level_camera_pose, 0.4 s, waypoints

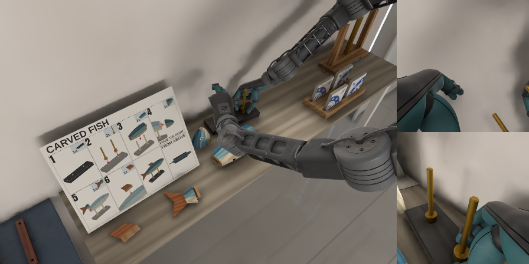R 182 877 905, -19 91 -36, -88 0 47, 29, tips 13 25 124, 24 69 126, 6 68 124, -10 40 62. L 73 740 779, -15 70 69, 15 71 -69, 96, tips 15 12 123, 24 -106 124, 6 -106 125, -10 -40 66. Base. Camera 1716, 0 75 66, 100 0 0
R545719476481591464412500547029t500500500i500500500m500500500r500500500 L518685445485570569515571431096t500500500i500500500m500500500r500500500 B500500500

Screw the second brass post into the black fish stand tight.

R545719477487591460404499528032t501499500m500502501r500500503
